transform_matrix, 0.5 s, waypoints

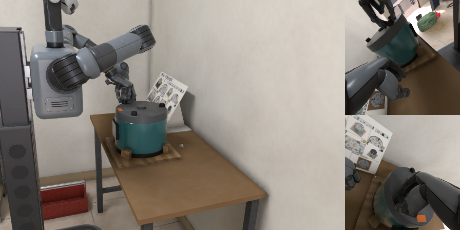R 358 153 234, 0 0 -100, 91 -40 0, 28, tips 16 23 123, 25 68 125, 6 66 123, -14 43 56. L 410 330 114, 1 0 -100, -17 99 0, 29, tips 17 -24 123, 26 -70 125, 6 -69 124, -13 -40 67. Base. Camera 5 -1300 682, 36 87 -33, 93 -37 5
right matrix: 0.404 0.915 0.003 0.358 0.915 -0.404 -0.004 0.153 -0.003 0.004 -1.000 0.234; gripper: 0.028; thumb: 0.016 0.023 0.123; index: 0.025 0.068 0.125; middle: 0.006 0.066 0.123; ring: -0.014 0.043 0.056
left matrix: -0.985 -0.171 0.007 0.410 -0.171 0.985 0.003 0.330 -0.007 0.002 -1.000 0.114; gripper: 0.029; thumb: 0.017 -0.024 0.123; index: 0.026 -0.070 0.125; middle: 0.006 -0.069 0.124; ring: -0.013 -0.040 0.067
base: 0.000 0.000 0.000

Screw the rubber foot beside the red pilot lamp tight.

right matrix: -0.293 0.956 -0.007 0.359 0.956 0.293 -0.007 0.153 -0.005 -0.009 -1.000 0.234; thumb: 0.016 0.024 0.124; index: 0.025 0.069 0.125; middle: 0.006 0.068 0.124; ring: -0.014 0.041 0.062
left index: 0.026 -0.069 0.125
